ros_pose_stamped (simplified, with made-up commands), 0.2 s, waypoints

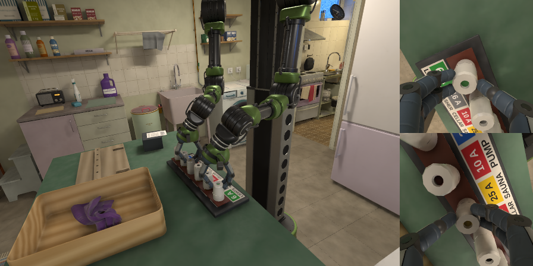R 478 28 92, -1 -1 -100, -85 52 0, 24, tips 0 -22 144, 12 14 144, -12 25 146. L 511 235 93, -1 0 -100, 79 -61 -1, 28, tips 0 23 144, 12 -24 146, -12 -22 146. Base. Camera 902 686 529, -55 -74 -38, -78 62 -7
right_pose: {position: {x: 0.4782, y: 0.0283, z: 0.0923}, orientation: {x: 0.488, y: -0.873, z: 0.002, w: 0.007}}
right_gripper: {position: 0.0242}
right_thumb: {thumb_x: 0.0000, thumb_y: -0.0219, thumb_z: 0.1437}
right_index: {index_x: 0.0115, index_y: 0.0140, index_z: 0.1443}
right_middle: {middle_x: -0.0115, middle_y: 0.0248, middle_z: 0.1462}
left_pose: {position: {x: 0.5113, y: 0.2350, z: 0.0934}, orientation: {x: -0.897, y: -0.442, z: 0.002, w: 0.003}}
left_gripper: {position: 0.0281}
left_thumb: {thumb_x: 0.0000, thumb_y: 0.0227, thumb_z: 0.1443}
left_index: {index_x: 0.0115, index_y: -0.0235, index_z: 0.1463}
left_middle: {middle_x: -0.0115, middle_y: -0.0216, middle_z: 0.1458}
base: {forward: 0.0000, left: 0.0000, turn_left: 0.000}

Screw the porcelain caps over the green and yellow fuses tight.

right_pose: {position: {x: 0.4819, y: 0.0332, z: 0.0933}, orientation: {x: 0.437, y: -0.899, z: 0.003, w: 0.004}}
right_gripper: {position: 0.0085}
right_thumb: {thumb_x: 0.0000, thumb_y: -0.0109, thumb_z: 0.1401}
right_index: {index_x: 0.0115, index_y: 0.0103, index_z: 0.1431}
right_middle: {middle_x: -0.0115, middle_y: 0.0111, middle_z: 0.1434}
left_pose: {position: {x: 0.5120, y: 0.2350, z: 0.0938}, orientation: {x: -0.977, y: -0.212, z: 0.003, w: 0.002}}
left_gripper: {position: 0.0126}
left_thumb: {thumb_x: 0.0000, thumb_y: 0.0101, thumb_z: 0.1395}
left_index: {index_x: 0.0115, index_y: -0.0114, index_z: 0.1424}
left_middle: {middle_x: -0.0115, middle_y: -0.0119, middle_z: 0.1431}
base: {forward: 0.0005, left: 0.0004, turn_left: 0.000}
